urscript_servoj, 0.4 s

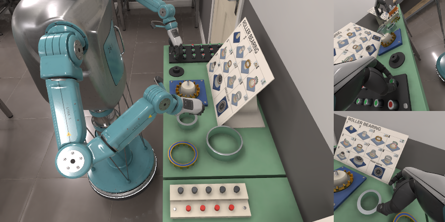R joints 9 52 -12 129 47 -65 48, 419 -226 975, 0 42 -91, 100 0 0, 42, tips 15 7 124, 15 86 125, 7 44 74. L joints 27 69 -48 114 79 -44 -29, 379 263 886, 0 0 -100, -50 87 0, 3, tips 15 -34 124, 17 -60 125, 7 -44 72. Torso joints 364. Base. Camera 357 -808 1637, -3 67 -75, 100 0 -4
servoj([0.1493, 0.9044, -0.2168, 2.2579, 0.8286, -1.1351, 0.8400]) # right
rq_move(142) # right
set_thumb([0.015, 0.007, 0.124]) # right
set_index([0.015, 0.086, 0.125]) # right
set_middle([0.007, 0.044, 0.074]) # right
servoj([0.4755, 1.1993, -0.8304, 1.9971, 1.3752, -0.7717, -0.4986]) # left
rq_move(247) # left
set_thumb([0.015, -0.034, 0.124]) # left
set_index([0.017, -0.060, 0.125]) # left
set_middle([0.007, -0.044, 0.072]) # left
set_torso([0.364])
set_base([0.000, 0.000, 0.0000])

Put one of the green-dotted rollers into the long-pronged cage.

rq_move(143) # right
servoj([0.5561, 1.2393, -0.7787, 2.1054, 1.4052, -0.8796, -0.3950]) # left
rq_move(255) # left
set_thumb([0.020, -0.057, 0.115]) # left
set_index([0.020, -0.037, 0.115]) # left
set_middle([0.007, -0.044, 0.067]) # left
